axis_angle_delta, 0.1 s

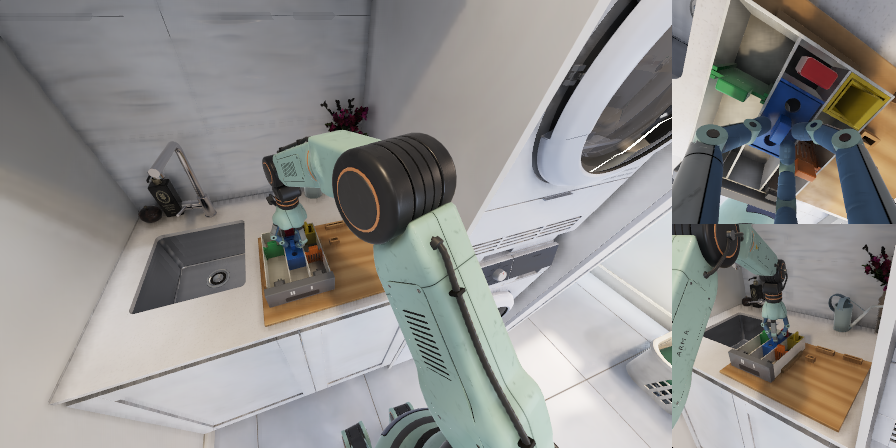R 536 165 89, -1 3 -100, -2 -100 -3, 22, tips 0 -24 146, 12 11 144, -11 11 145. Base. Head -18 43. Camera 52 185 609, 69 -22 -69, -31 -95 0

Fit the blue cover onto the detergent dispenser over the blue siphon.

position: -0.2 0.0 2.8; rotation: 0.29 -0.96 0.00 3.1; gripper: 8.7; thumb: 0.0 -3.6 0.1; index: 3.6 1.7 0.2; middle: -3.7 1.7 0.2
head: 0.1 0.0
